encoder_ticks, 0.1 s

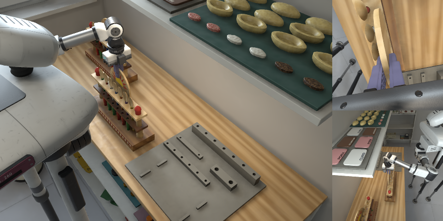R joints -84 103 73 113 71 101 70, 623 185 279, 0 0 -100, 98 -21 0, 8. Torso joints 676. Base. Camera -81 -675 1101, 55 47 -69, 65 -76 0
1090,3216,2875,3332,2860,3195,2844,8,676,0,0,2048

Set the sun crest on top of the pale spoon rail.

1090,3215,2877,3333,2861,3193,2844,0,676,0,0,2048
